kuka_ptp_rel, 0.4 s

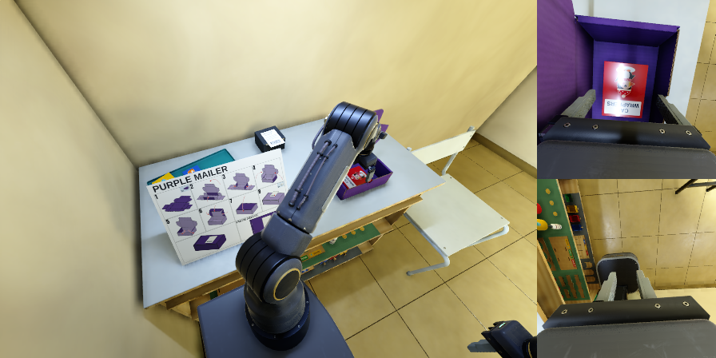R joints -28 28 -14 110 -17 49 27, 413 -123 162, 0 0 -100, 0 -100 0, 36. L joints 15 51 -23 64 9 46 -36, 600 466 75, 24 -1 -97, -2 -100 0, 110. Torso joints 572. Base. Head 66 50. Camera 5 71 741, 26 58 -77, 91 -41 0

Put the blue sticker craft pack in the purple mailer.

R: PTP_REL {A1 0.01, A2 0.06, A3 0.00, A4 0.01, A5 0.00, A6 -0.07, A7 0.01}
L: PTP_REL {A1 -10.38, A2 -12.72, A3 -7.96, A4 12.37, A5 -1.78, A6 0.85, A7 10.36}
L: GRIP(105.9)
